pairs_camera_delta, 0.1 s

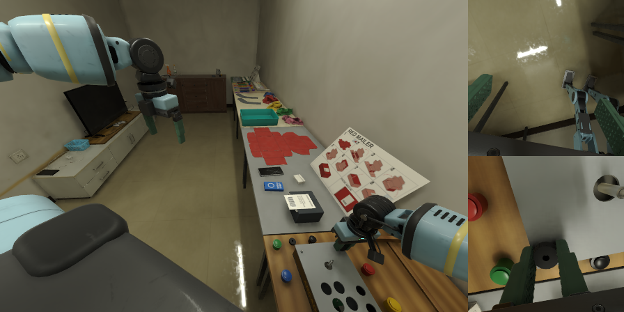R 375 315 543, 0 80 60, -100 4 -6, 23. L -211 -67 489, 0 80 59, 89 27 -36, 110. Base. Camera 648, 0 -81 -59

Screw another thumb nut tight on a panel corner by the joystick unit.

R: position x=+0 y=+2 z=+2 rotation rx=+0.0 ry=+9.4 rz=+7.5 grip=-4 | L: position x=+0 y=+0 z=+0 | base forward=+0 left=+0 turn_left=+0.0
